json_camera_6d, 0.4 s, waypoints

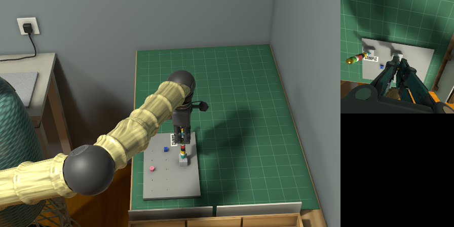R 41 80 1658, 4 74 68, -11 67 -73, 7. Camera 1315, -4 -74 -67
{"arm": {"position": [0.041, 0.080, 1.658], "rotation": [0.993, 0.047, -0.105, -0.109, 0.675, -0.730], "gripper": 0.007}}

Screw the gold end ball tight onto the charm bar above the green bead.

{"arm": {"position": [0.042, 0.080, 1.657], "rotation": [0.545, 0.550, -0.633, -0.838, 0.391, -0.382], "gripper": 0.000}}
